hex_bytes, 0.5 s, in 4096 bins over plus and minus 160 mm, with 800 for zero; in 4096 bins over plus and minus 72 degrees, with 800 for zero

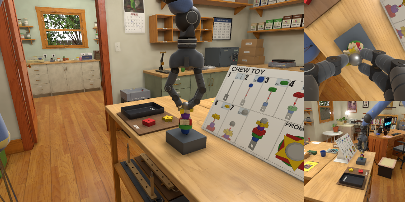R 111 188 634, 0 100 0, 99 0 -17, 19, tips 0 -22 176, 15 20 178, -15 19 178. Base. Camera 354, -1 28 96, 100 2 0

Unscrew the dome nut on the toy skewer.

8118077F5803804D48D288007D7801800826801800831803800800800
